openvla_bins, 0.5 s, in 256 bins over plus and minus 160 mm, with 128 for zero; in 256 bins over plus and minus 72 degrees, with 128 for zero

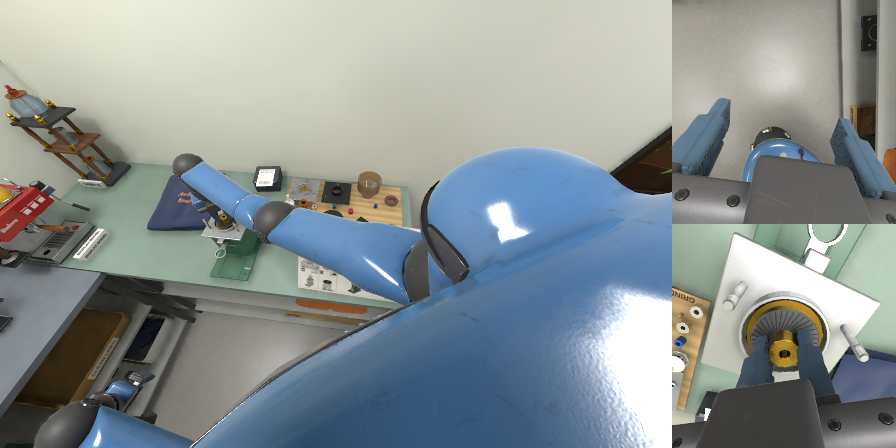R -395 -25 787, 0 57 82, -89 38 -26, 25. L -517 442 565, -32 44 84, 37 -76 54, 94. Base. Head -38 55. Camera 1636, 0 -57 -82

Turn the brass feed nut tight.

127 128 128 128 150 160 47 128 128 128 128 128 128 255 128 128 128 128 128
